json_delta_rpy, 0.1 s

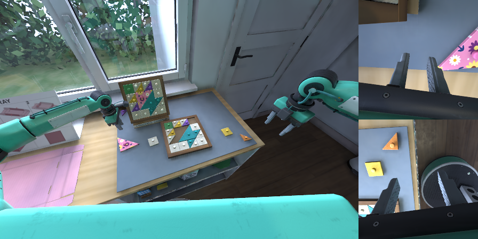R 432 -430 994, -1 0 -100, -92 -40 1, 60. L 596 336 829, 1 -8 -100, -98 -18 0, 28. Base. Head -2 49. Camera 132 -3 1403, 66 -3 -75, -4 -100 0

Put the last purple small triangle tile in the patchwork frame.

{"left": {"position": {"x": 22.7, "y": 14.2, "z": -0.3}, "rotation": {"roll": -0.3, "pitch": 0.0, "yaw": -3.3}}}
